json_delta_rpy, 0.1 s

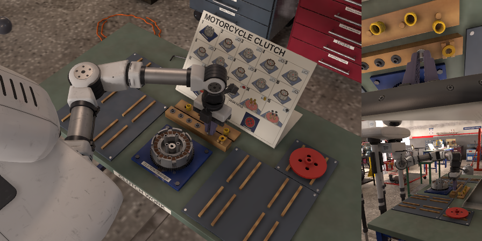R 733 -51 39, 0 0 -100, 1 -100 0, 9. Base. Camera 34 -474 1026, 51 40 -76, 62 -79 0

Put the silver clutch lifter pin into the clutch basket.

{"arm": {"position": {"x": 0.1, "y": -0.1, "z": 4.8}, "grip": 0.00}}
